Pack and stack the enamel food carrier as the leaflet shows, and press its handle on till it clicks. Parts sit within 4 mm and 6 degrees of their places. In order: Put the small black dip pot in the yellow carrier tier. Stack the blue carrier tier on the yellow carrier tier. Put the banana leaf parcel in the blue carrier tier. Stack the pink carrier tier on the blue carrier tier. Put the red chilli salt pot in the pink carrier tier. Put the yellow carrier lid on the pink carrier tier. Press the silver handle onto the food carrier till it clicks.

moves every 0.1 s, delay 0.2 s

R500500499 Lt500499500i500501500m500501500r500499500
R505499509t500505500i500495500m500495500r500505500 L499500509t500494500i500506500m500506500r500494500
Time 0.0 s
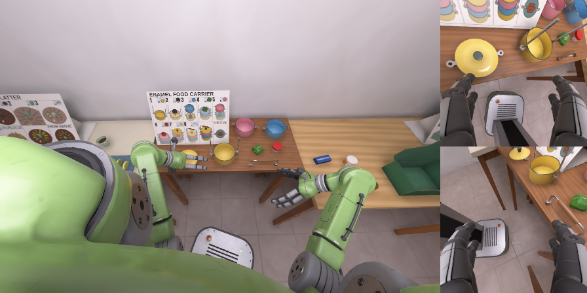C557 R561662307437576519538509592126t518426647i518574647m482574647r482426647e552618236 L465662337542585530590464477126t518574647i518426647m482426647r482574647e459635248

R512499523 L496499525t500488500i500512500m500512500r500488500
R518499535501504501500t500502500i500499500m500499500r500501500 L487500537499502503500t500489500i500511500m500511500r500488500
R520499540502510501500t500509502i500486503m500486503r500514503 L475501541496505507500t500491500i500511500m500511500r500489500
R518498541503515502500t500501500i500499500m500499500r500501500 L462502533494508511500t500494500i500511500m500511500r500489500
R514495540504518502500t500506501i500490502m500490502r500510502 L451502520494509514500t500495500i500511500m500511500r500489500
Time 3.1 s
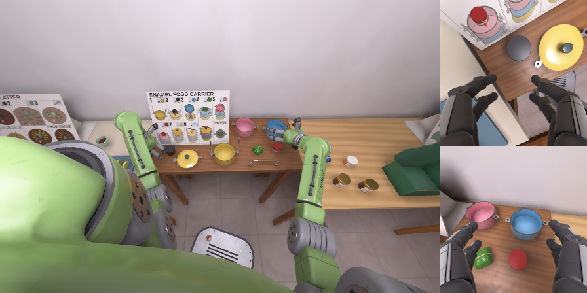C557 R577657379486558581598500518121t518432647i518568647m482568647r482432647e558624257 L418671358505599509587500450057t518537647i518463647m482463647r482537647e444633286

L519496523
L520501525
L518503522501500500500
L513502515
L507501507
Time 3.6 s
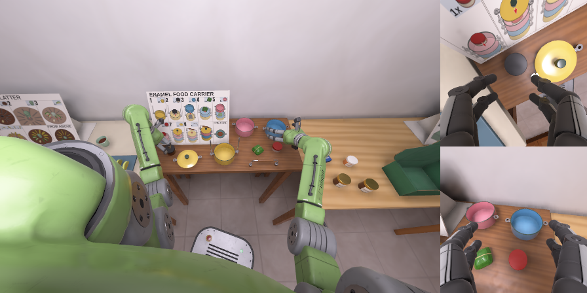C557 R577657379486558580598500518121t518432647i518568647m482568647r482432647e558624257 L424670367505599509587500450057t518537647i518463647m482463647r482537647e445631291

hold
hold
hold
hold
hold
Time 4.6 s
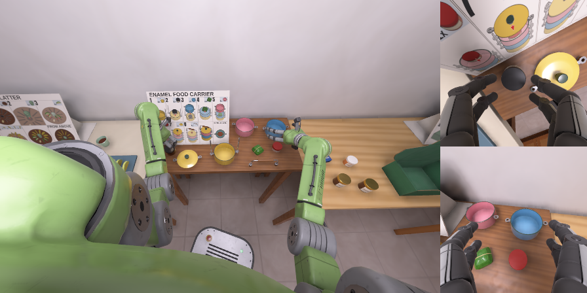C557 R577657379486558581598500518121t518432647i518568647m482568647r482432647e558624257 L429676372502600504587500451057t518537647i518463647m482463647r482537647e446631296

L501516499
L501509499
hold
hold
hold
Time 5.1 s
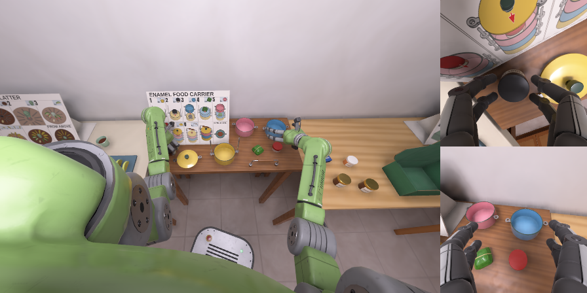C557 R577657379486558581598500518121t518432647i518568647m482568647r482432647e558624256 L429685372500600501587500451057t518537647i518463647m482463647r482537647e446632297

Lt500495500i500505500m500505500r500495500
hold
Lt500495500i500505500m500505500r500495500
Lt500495500i500505500m500505500r500495500
Lt500495500i500505500m500505500r500495500
Lt500495500i500505500m500505500r500495500
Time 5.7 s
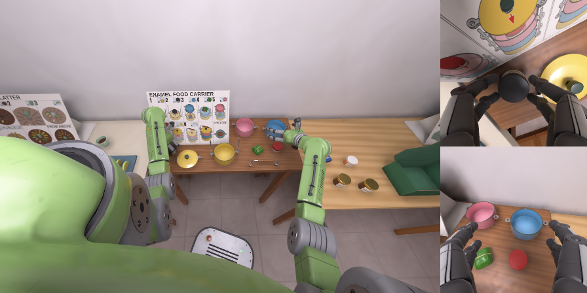C557 R577657379486558580598500518121t518432647i518568647m482568647r482432647e558624256 L429685372500600501587500451048t518532647i518468647m482468647r482533647e446632297

Lt500501500i500505500m500501500r500495500
Lt500497499i500505499m500505499r500495499
Lt500493498i500510497m500511497r500490497
Lt500489497i500514496m500515496r500486496
L503491498e501501501
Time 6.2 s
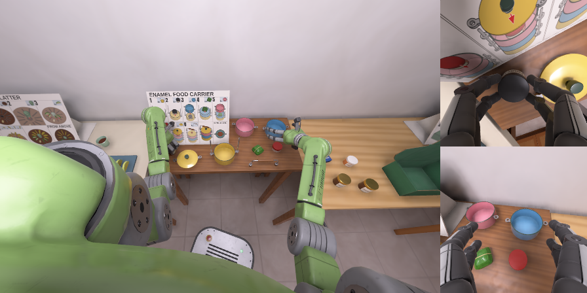C557 R577657379486558580598500518121t518432647i518568647m482568647r482432647e558624256 L429684372500600501587500451042t518529647i518472647m482470647r482529647e446632297

L509477498500501500500e502498501
L519464497501502500500e505495503
Re501503501 L529457496501503500500e509490502
L537456495501503499500
L541456495501503499500
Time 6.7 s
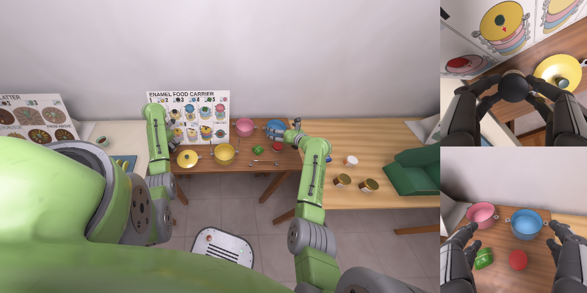C557 R577657379486558580598499518121t518432647i518568647m482568647r482432647e558624256 L433677372500600501587500450039t519527646i518473646m482471646r482528647e448632297

L544458495501503499500
L545461494501503499500
L546463494501503498500
L547464494501503498500
L550468494501504498500
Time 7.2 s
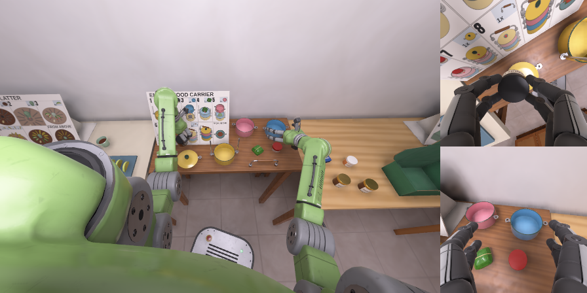C557 R577657379486558580598500518121t518432647i518568647m482568647r482432647e558626256 L453656369501600504584501445039t519527646i518473646m482471646r482528647e454623295

L552472493501504499500
L554478493501503499500
L556485493501503498500
L555496494501503498500
L552508494501503498500
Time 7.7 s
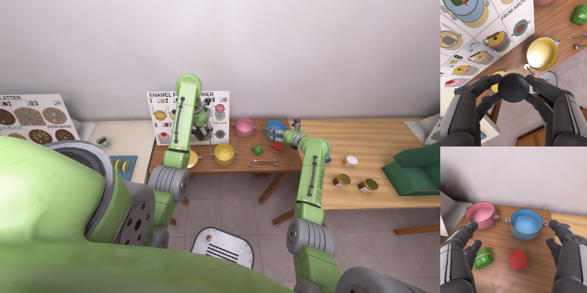C557 R577657379486558580598500518121t518432647i518568647m482568647r482432647e558626256 L479641366503600506580501441039t519527646i518473646m482471646r482528647e461611294

L543516494501503498500
L530519496
L517515497501501499500
hold
hold
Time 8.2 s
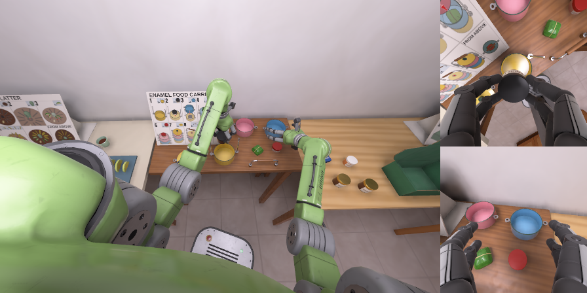C557 R577657379486558580598500518121t518432647i518568647m482568647r482432647e558626256 L503646364505600507577500437039t519527646i518473646m482471646r482528647e469613294

hold
hold
hold
hold
L499499499
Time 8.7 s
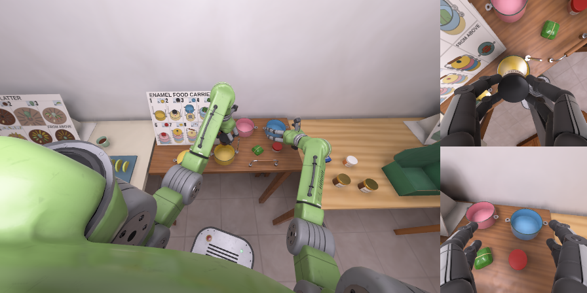C557 R577657379486558581598500518121t518432647i518568647m482568647r482432647e558626256 L504648363506600508577500436039t519527646i518473646m482471646r482528647e469614294

Le496483494
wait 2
L499513499499500501500
L500527500498500502500e501508501
L500539500496500503500
L501543500496500503500
L500545499497500503500
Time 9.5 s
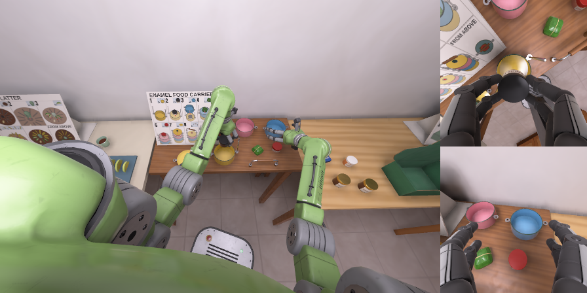C557 R577657379486558581598500518121t518432647i518568647m482568647r482432647e558626257 L504653364505600506577500436039t519527646i518473646m482471646r482528647e469616294

L500542499498500502500
L500537499
L500531499
L500524499
L500516499
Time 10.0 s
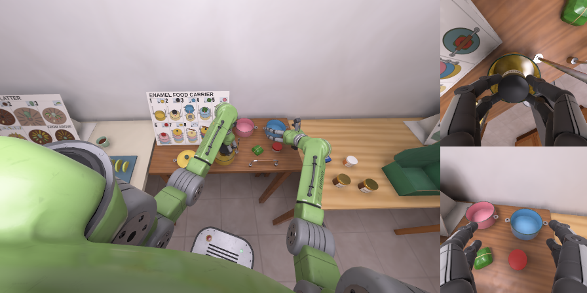C557 R577657379486558580598500518121t518432647i518568647m482568647r482432647e558626256 L504675364500600500577500437039t519527646i518473646m482471646r482528647e470623295

L500508499
L499502498500500500500
hold
hold
Lt500494499i500510498m500510498r500490498
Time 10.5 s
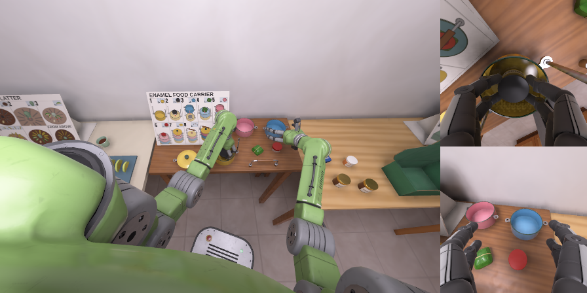C557 R577657379486558580598500518121t518432647i518568647m482568647r482432647e558626256 L504683364500600500577500437039t519527646i518473646m482471646r482528647e470626294

L500498500t500498499i500503499m500504499r500496499
Lt500501500i500499500m500499500r500501500
L500497499t500501500i500499500m500499500r500501500
L500496499t500502500i500498500m500498500r500502500
L500495499
L499493499
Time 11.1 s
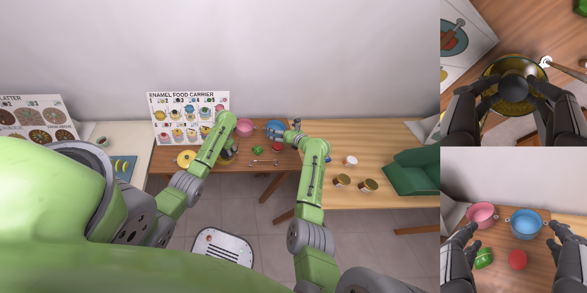C557 R577657379486558580598500518121t518432647i518568647m482568647r482432647e558626256 L504683364500600500577500436042t519529646i518471647m482470647r482530647e470625294

L499491498i500499500
L499483499t500501500i500499500
L500474499
L500462499502500498500
L499454498504500496500e498490498
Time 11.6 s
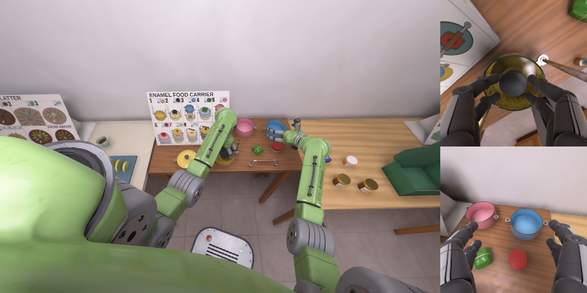C557 R577657379485558581598500518121t518432647i518568647m482568647r482432647e558626256 L504678364500600500577500436046t519531646i518469647m482469647r482531647e470624294

L499450498506500496500
L499452498506500496500
L499460499505500496500
L499472499503500497500
L499485499
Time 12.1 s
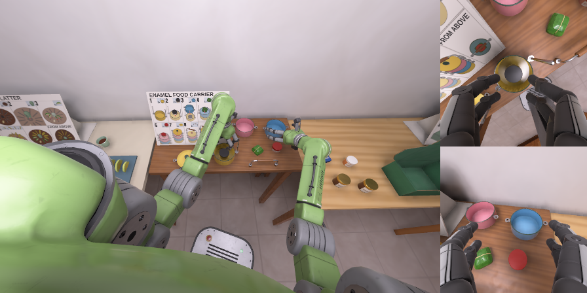C557 R577657379485557581598500518121t518432647i518568647m482568647r482432647e558626256 L505656364506599508577501437046t519531646i518469647m482469647r482531647e469618292

hold
L500499500500500500500
hold
R501500499501500500500 L497499499501501499500t500498500i500503500m500503500r500497500
R505509501503503501500 L486494498504503496500t500499500
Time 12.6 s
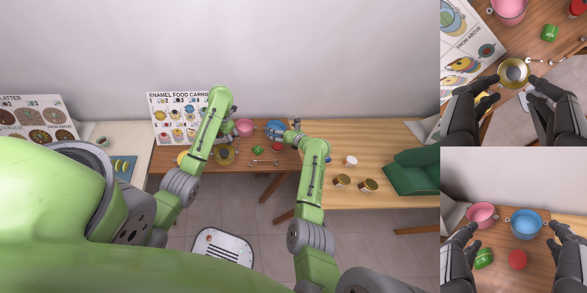C557 R577657379485558580598500518121t518432647i518568647m482568647r482432647e558626256 L504648364509599511577500437046t519531646i518469647m482469647r482531647e468615292

R510519503506505501500 L474489497508505493500t500495499i500508498m500508498r500492498
R512529506508507501500e500505499 L462489496511506490500t500497500i500502500m500503500r500498500e478520477
R512532508509508501500 L454492496513507488500t500497500i500504499m500504499r500495499
R510530507508507501500 L450499497513508487500t500500501i500498501m500499501r500501501
R508522505506505500500 L451504497513508487500
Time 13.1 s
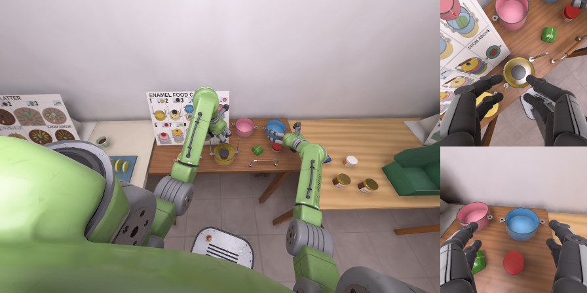C557 R581664381489552585599500512121t518432647i518568647m482568647r482432647e558628256 L495645364519596520573500432037t519527646i518475646m482474646r482526646e462620286

R505512503503503500500 L452510498513508487500i500498501m500498501
L452514498513508487500
R500499499501501500500e499505499 L453517497512508487500r500501500e495507490
L454518497511508486500
L455519497511507486500
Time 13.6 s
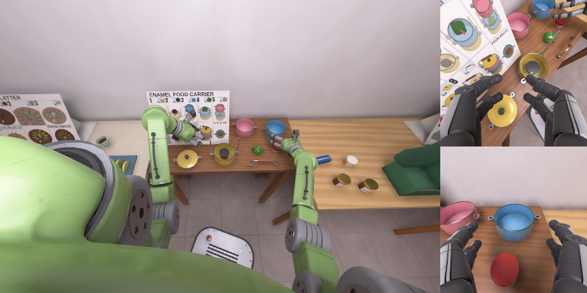C557 R585674384495544590600500505121t518432647i518568647m482568647r482432647e559631257 L471647364545582536563500422039t519527647i518473647m482473647r482526647e453629272

L458519498510507486500
L466516498508506489500
L475511499506504492500
L487505499
R501499499 L496501498501500499500
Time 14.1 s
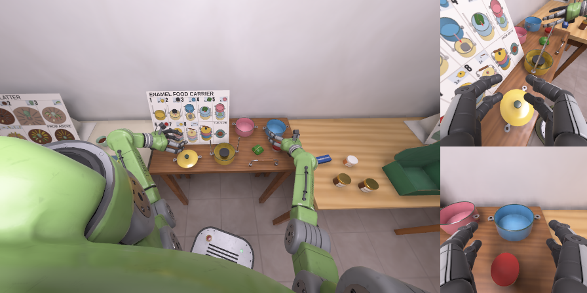C557 R585673384496544590600500504121t518432647i518568647m482568647r482432647e559631257 L450655363568560541552500414039t519527647i518473647m482473647r482527647e448631273

L501499498
hold
hold
hold
R499499499
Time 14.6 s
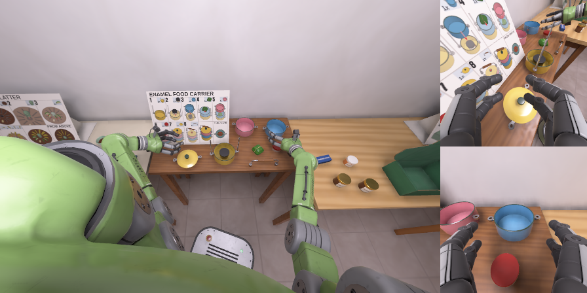C557 R585673384496544590600500504121t518432647i518568647m482568647r482432647e559631257 L447657363571557542551500414039t519527647i518473647m482473647r482527647e446632274

L501500499
R499498499
hold
R500499499
L500499499
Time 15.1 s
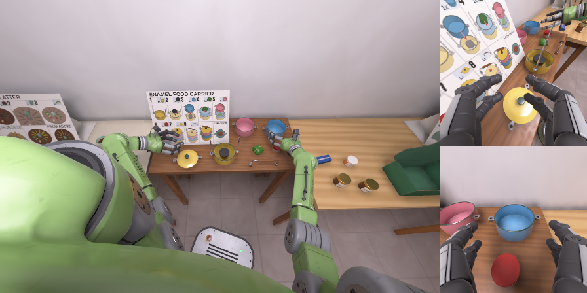C557 R584673384496544590600500504121t518432647i518568647m482568647r482432647e558631257 L447657363571557542551500414039t519527647i518473647m482473647r482527647e446632274

R500504504
R501512511500499500500
R501519517
R501522520
R500519520
R499514519
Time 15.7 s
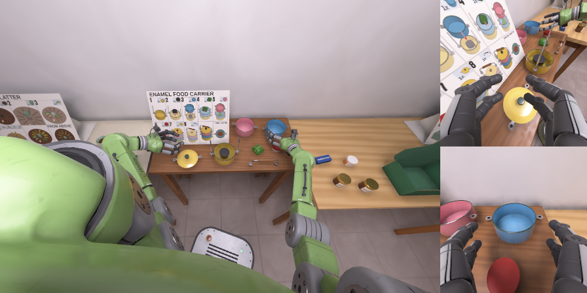C557 R585677388495544590600500505121t518432647i518568647m482568647r482432647e560631262 L447657364571557542551500414039t519527647i518473647m482473647r482527647e446632275

R499510517
R499508515
R499505510
hold
R500500500
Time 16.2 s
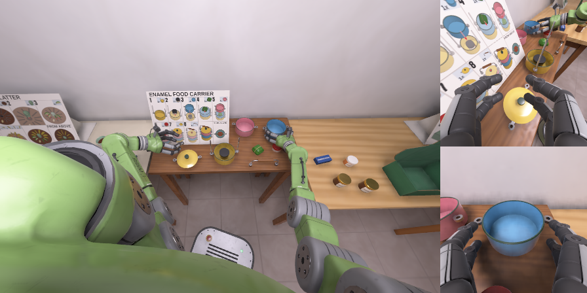C557 R584685398495544590600500505121t518432647i518568647m482568647r482432647e563628274 L447657363571557542551500414039t519527647i518473647m482473647r482527647e446632274

hold
hold
Rt500506500i500495500m500495500r500505500
hold
Rt500505500m500496500r500504500
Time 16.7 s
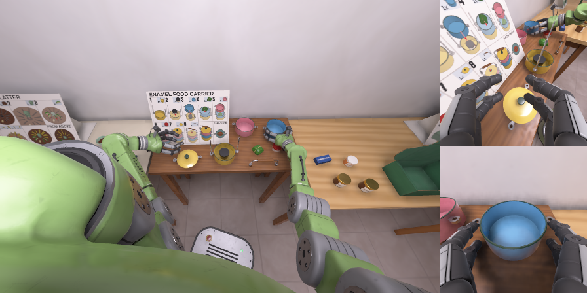C557 R584686400495544590600500505121t518432647i518568647m482568647r482432647e564627276 L447657363571557542551500414039t519527647i518473647m482473647r482527647e446632274

Ri500496500m500496500r500504500
Ri500496500m500496500r500504500
Rt500497500i500496500m500496500r500504500
Ri500501500m500496500r500504500
Rm500496500r500504500
Rm500496500r500504500
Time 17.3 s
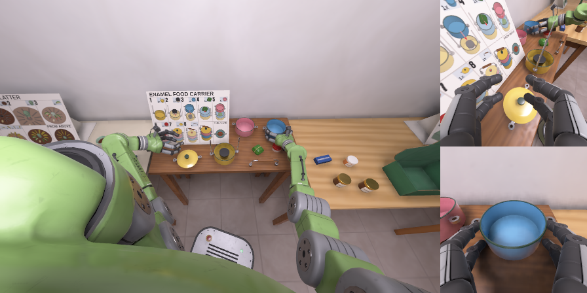C557 R584686399495544590600500505109t518437647i518561647m482560647r482440647e564627276 L447657363571557542551500414039t519527647i518473647m482473647r482527647e446632274

Rm500496500r500504500
Rm500496500r500505500
Rm500495500r500500499
Rt500507501i500495501r500505501
Rt500510501i500490502m500491501r500509501
hold
Rt500508500i500489501m500489500r500511500
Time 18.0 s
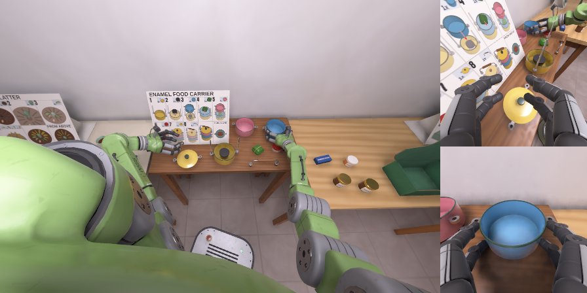C557 R584686399495544590600500505110t518436647i518562647m482554647r482444646e564627276 L447657363571557542551500414039t519527647i518473647m482473647r482527647e446632274

R498492498500499500500t500509500i500487501m500487500r500512500 Le499505502
R496478497t500510501i500486501m500486500r500513500
R488465493t500511501i500484501m500486500r500514500
R477460487
R468460483
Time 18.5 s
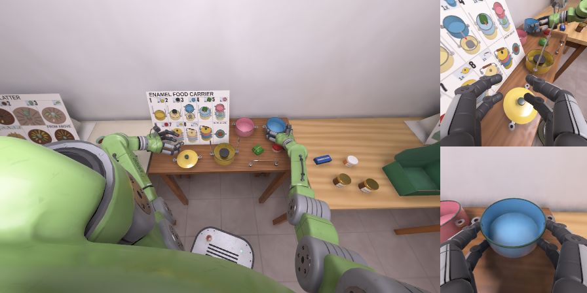C557 R583683399494544589600500506105t518439646i518560647m482551647r482448647e563627274 L447657363571557542551500414039t519527647i518473647m482473647r482527647e446633274

R463462482501499500500
R461466481
R461468481
R460470481
R458472480e488498476
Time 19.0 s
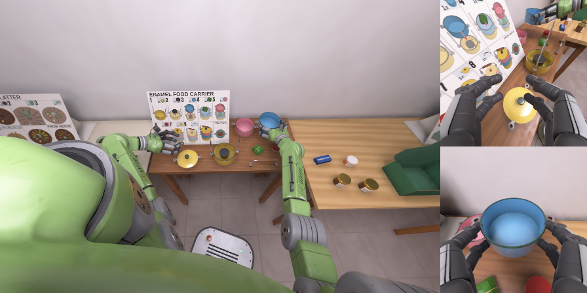C557 R568664392494544589600500507104t518439647i518560647m482551647r482448646e555626261 L447657363571557542551500414039t519527647i518473647m482473647r482527647e446633275

R457473479501498500500e489500477
R456474478
R456477478
R455479477500499501500
R454481477
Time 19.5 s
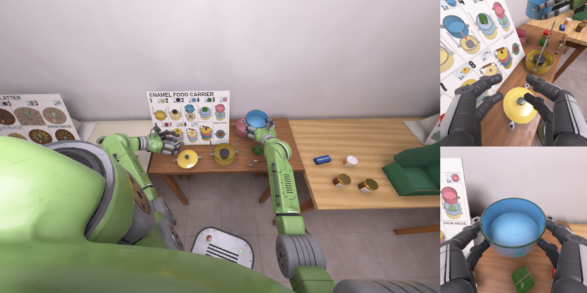C557 R544650381494544590600499508104t518439647i518560647m482551647r482448646e548625248 L447658363571557542551500414039t519527647i518473647m482473647r482527647e446633274

R454484477
R455488477
R456492478501498500500
R461497480
R470501484
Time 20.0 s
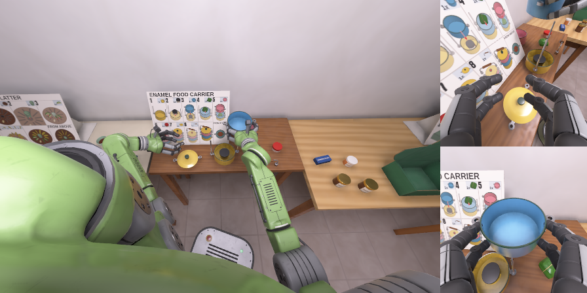C557 R521642370493544589600500508104t518439647i518560647m482551647r482448646e545623240 L447657364571557542551500414039t519527647i518473647m482473647r482527647e446633275

R481503489
hold
hold
hold
hold
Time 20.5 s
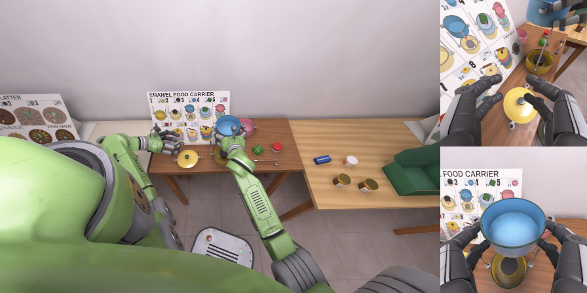C557 R510642365492544590600499509104t518439647i518560647m482551647r482448646e544624238 L448658364571557542551500414039t519527647i518473647m482473647r482527647e447633275

hold
R501499498
R502499498
hold
R501498498
hold
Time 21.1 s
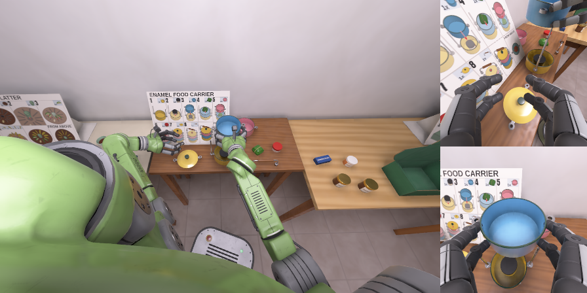C557 R510642365492544590600499510104t518439647i518560647m482551647r482448646e544624238 L447657364571557542551500414039t519527647i518473647m482473647r482527647e447633275

R500499497
R496499487497500500500
R492500477495501500500
R491504477495501500500
R493512483496500500500
R497517490
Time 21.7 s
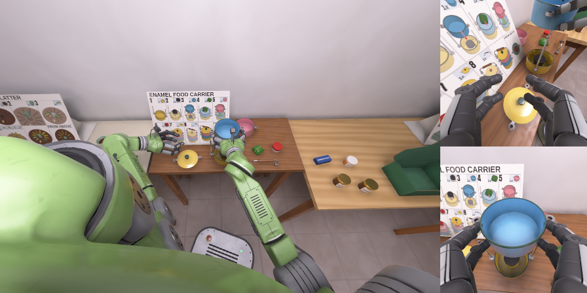C557 R508643359492548587600500509104t518439647i518560647m482551647r482449646e545623235 L447658363571557542551500414039t519527647i518473647m482473647r482527647e446633274

R500520496
R500517499
R500513499
R500511498
R501510498
